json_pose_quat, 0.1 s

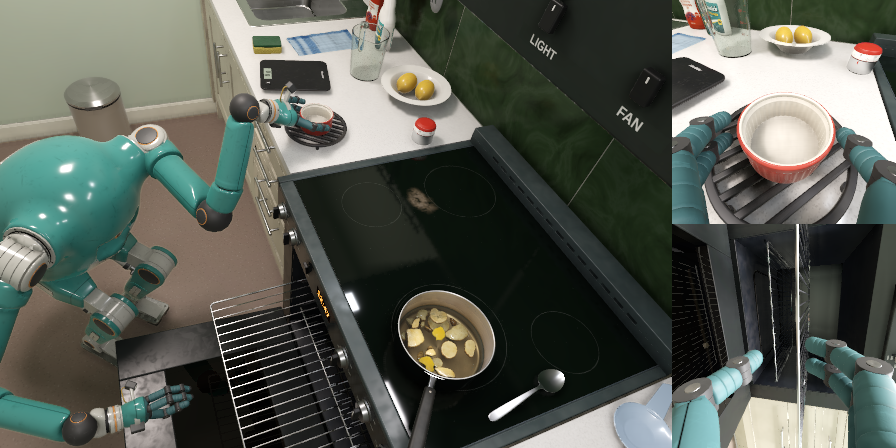R 558 -282 541, 67 71 -22, 15 16 97, 41, tips 0 -30 145, 12 29 147, -12 29 146. L 572 413 971, 43 79 -44, 87 -48 -1, 103, tips 0 61 146, 12 -59 147, -12 -59 147. Camera 975 -590 1764, -18 63 -75, 92 38 10
{"right": {"position": [0.558, -0.282, 0.541], "rotation": [0.229, 0.289, 0.726, 0.580], "gripper": 0.041, "thumb": [0.000, -0.030, 0.145], "index": [0.012, 0.029, 0.147], "middle": [-0.012, 0.029, 0.146]}, "left": {"position": [0.572, 0.413, 0.971], "rotation": [0.272, -0.732, -0.429, -0.453], "gripper": 0.103, "thumb": [0.000, 0.061, 0.146], "index": [0.012, -0.059, 0.147], "middle": [-0.012, -0.059, 0.147]}}

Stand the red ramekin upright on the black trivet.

{"right": {"gripper": 0.042, "thumb": [0.000, -0.029, 0.146], "middle": [-0.012, 0.029, 0.147]}, "left": {"position": [0.571, 0.412, 0.972], "gripper": 0.102, "index": [0.012, -0.060, 0.147], "middle": [-0.012, -0.060, 0.147]}}
